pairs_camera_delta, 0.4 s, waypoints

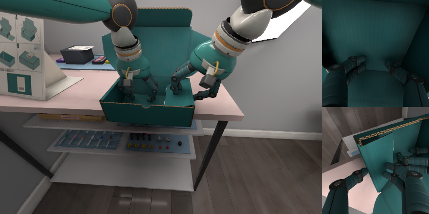R 74 -40 347, -29 48 83, -89 -44 -5, 34, tips 0 -25 145, 12 28 146, -12 24 146. L -67 -37 416, 5 61 79, -100 -1 8, 42, tips 0 30 145, 12 -29 146, -12 -29 147. Base. Head 0 38. Camera 1048, 0 -79 -61

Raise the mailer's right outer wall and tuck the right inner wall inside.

R: position x=-2 y=+9 z=+14 rotation rx=+3.6 ry=-0.5 rz=-17.3 grip=-4 thumb thumb_x=+0 thumb_y=+1 thumb_z=+0 index index_x=+0 index_y=-2 index_z=+0 middle middle_x=+0 middle_y=-1 middle_z=+0 | L: position x=-2 y=+14 z=+8 rotation rx=-0.3 ry=-0.6 rz=+0.7 grip=+14 thumb thumb_x=+0 thumb_y=+3 thumb_z=+0 index index_x=+0 index_y=-24 index_z=+4 middle middle_x=+0 middle_y=+0 middle_z=+0
